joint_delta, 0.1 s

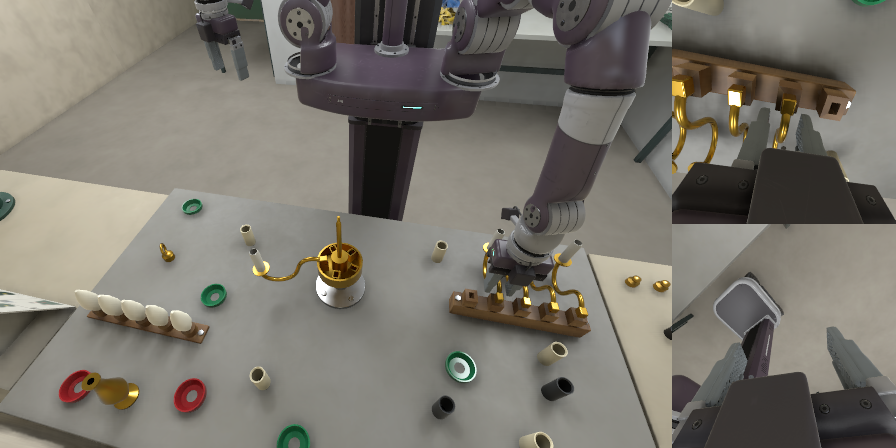R joints 88 -14 28 130 0 36 -60, 68 -406 325, 0 1 -100, -46 -89 -1, 94. L joints 17 48 30 85 1 16 -18, 440 302 80, 2 0 -100, -1 -100 0, 33. Torso joints 822. Base. Camera 825 47 670, -63 -15 -76, -21 98 -3

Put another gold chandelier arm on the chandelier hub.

L500497504504503491496467 B500500500
